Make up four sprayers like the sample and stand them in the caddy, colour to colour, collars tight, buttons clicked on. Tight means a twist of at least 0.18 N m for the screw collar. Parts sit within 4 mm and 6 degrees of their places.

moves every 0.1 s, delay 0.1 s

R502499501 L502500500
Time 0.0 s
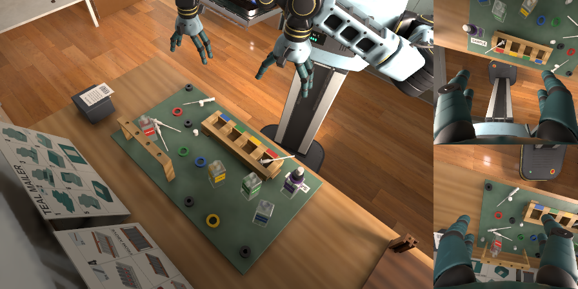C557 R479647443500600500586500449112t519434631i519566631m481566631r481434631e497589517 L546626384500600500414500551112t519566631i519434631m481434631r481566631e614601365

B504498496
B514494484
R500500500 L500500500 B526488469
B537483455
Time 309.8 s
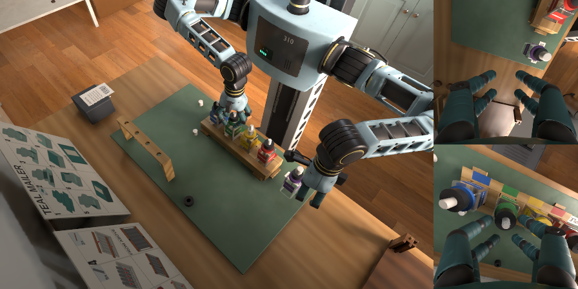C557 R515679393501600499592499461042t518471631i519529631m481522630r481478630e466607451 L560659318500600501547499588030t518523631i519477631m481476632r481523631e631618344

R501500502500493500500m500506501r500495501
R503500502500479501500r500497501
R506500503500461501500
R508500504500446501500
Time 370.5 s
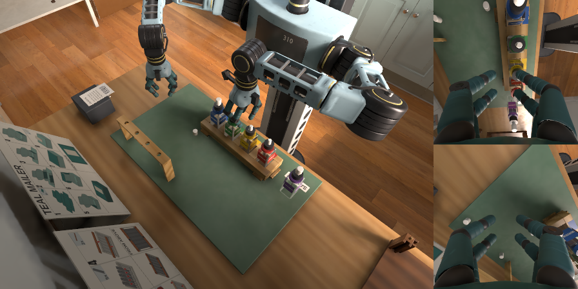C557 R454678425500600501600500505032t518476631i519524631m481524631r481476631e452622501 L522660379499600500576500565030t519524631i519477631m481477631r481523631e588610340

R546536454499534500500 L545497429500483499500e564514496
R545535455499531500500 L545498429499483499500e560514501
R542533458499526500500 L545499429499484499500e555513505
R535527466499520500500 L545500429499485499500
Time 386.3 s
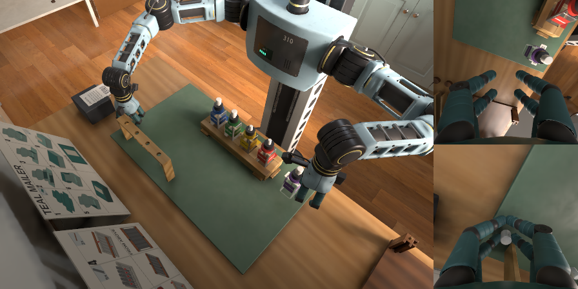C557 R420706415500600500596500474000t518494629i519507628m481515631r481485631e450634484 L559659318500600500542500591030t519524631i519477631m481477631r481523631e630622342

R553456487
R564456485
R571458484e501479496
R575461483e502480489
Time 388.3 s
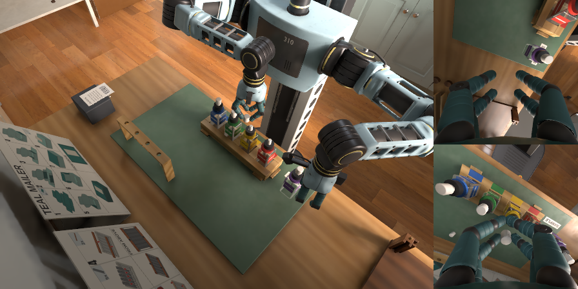C557 R529665388499600500597501474000t518494629i519507628m481515631r481485631e474611441 L560660318500600500542500591030t519524631i519477631m481477631r481523631e630623342

hold
hold
R501500501
hold
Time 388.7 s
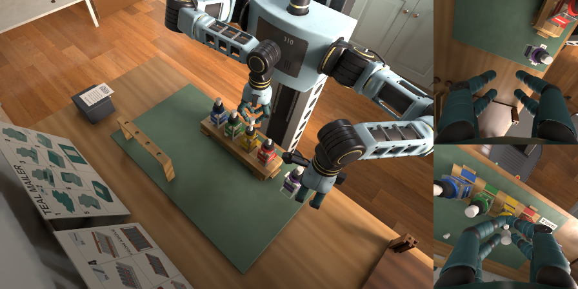C557 R531666388500600500597500474000t518494629i519507628m481515631r481485631e475611440 L559659318500600500542500591030t519524631i519477631m481477631r481523631e630623342

R501501501t500506497i500490495m500480491r500519491
R501504503t500507497i500489495m500479491r500520491
R501507503r500521491
R500509503t500507497i500489495m500479491
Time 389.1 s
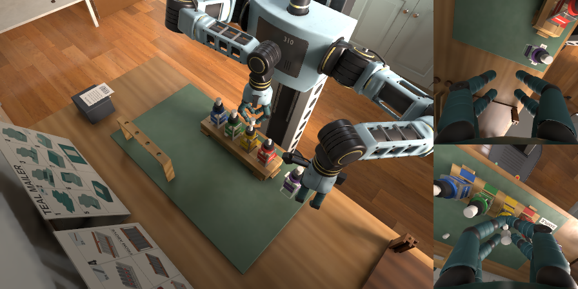C557 R531667388500600500597500474000t518495628i519506628m481515631r481485631e475611440 L559659318500600500542500591030t519524631i519477631m481477631r481523631e630623342

R500511502
R500513502500500499500t500506497i500490495m500480491r500520491
R500514502r500519491
R500513502t500505498i500491496m500481492r500518492
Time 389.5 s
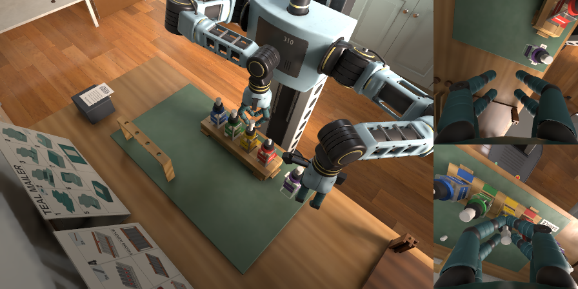C557 R531671388501600500597499474000t518495628i519506628m481515631r481485631e474613440 L559659318500600500542500591030t519524631i519477631m481477631r481523631e630623342

R500511501
R500508501i500492496
Rm500482492
Rt500505498r500517493
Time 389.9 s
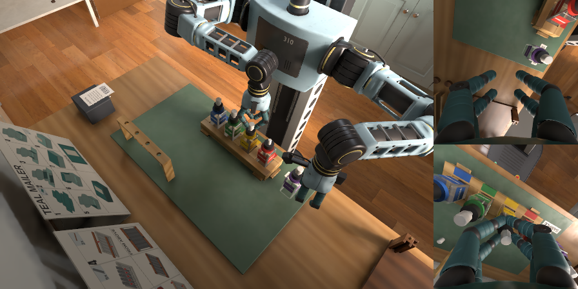C557 R531673388501600499597499474000t518494629i519506628m481515631r481485631e474614440 L560659318500600500542500591030t519524631i519477631m481477631r481523631e630623342

R500502501500500500500i500493496m500483493
R500499501
R500495501
R500492502
R501491502
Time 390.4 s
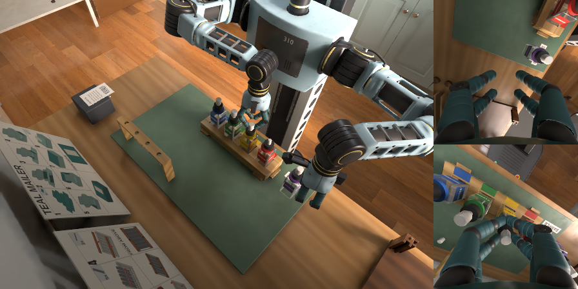C557 R531673388501600499597499474000t518495629i519507628m481515631r481485631e474614440 L559660318500600500542500591030t519524631i519477631m481477631r481523631e630623342

Rr500517493
Rt500504498
hold
Ri500493497
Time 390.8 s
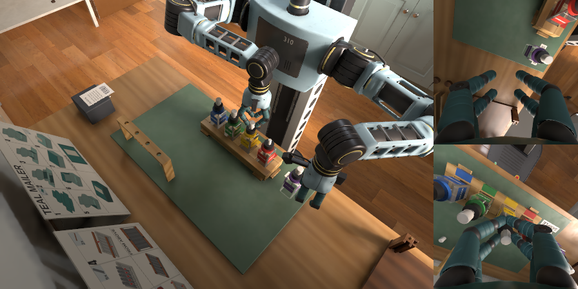C557 R531671388501600499597499474000t518495629i519506628m481515631r481485631e474613440 L559659318500600500542500591030t519524631i519477631m481477631r481523631e630623342

Ri500492497
Rt500505498
Ri500492496r500518493
R499499502
Rt500504498r500517493
Ri500493497m500484493r500516493
Ri500494497r500516494
Rm500484494
hold
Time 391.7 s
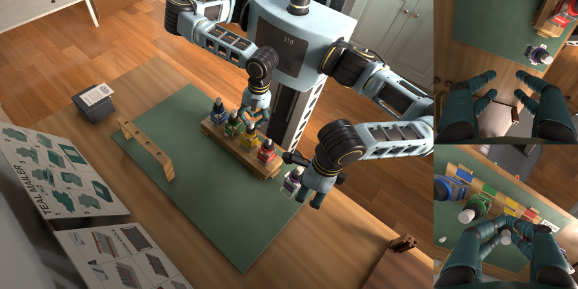C557 R531671388501600499597499474000t518495629i519506628m481515631r481485631e474613440 L559659318500600500542500591030t519524631i519477631m481477631r481523631e630623342

hold
R500503502m500484493
R500507502
R500508502
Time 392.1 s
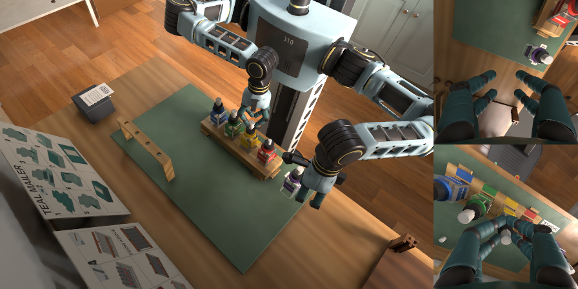C557 R531672388501600499597499474000t518495629i519507628m481515631r481485631e474613440 L559659318500600500542500591030t519524631i519477631m481477631r481523631e630623342

Rt500503499m500485494r500515494
R500503501t500498500i500499499m500490496r500510496
Rt500489502i500509502m500500499r500500499
Rt500484502i500516503m500507500r500493500
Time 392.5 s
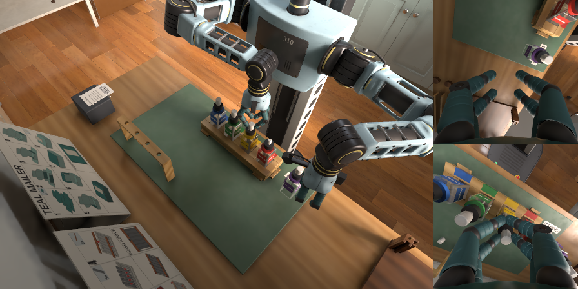C557 R531673388501600499597499474000t518491629i519508628m481516631r481484631e474614440 L560659318500600500542500591030t519524631i519477631m481477631r481523631e630623342

Rt500486502m500508500r500492500
Rm500508500r500492500
Rm500504500r500496500
Rm500501500r500499500
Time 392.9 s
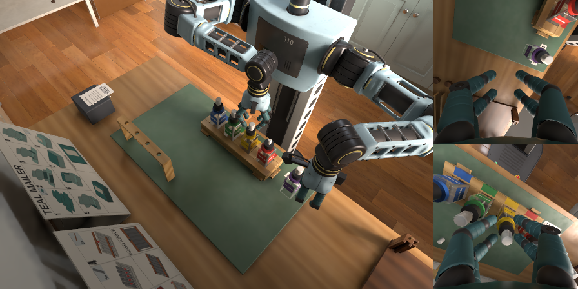C557 R531673388501600499597499474028t518478631i519522631m481524631r481476631e474614440 L559659318500600500542500591030t519524631i519477631m481477631r481523631e630623342

Rm500499500
Ri500501500
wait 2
R500490502
R500480502
R498470502499500500500
R493466501498500501500t500498500i500501500m500501500r500499500
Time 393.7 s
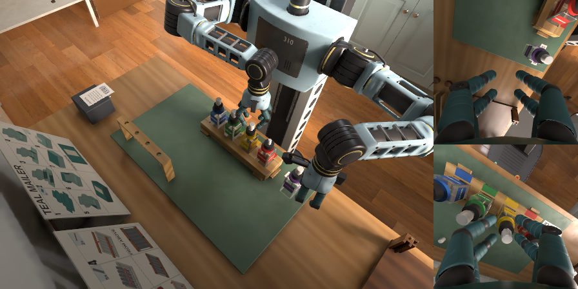C557 R531670388501600499597499474029t518477631i519523631m481523631r481477631e474612440 L559659318500600500542500591030t519524631i519477631m481477631r481523631e630623342

R480474501495500502500
R464487500491500503500
R448503499486500504500
R436516498482500505500
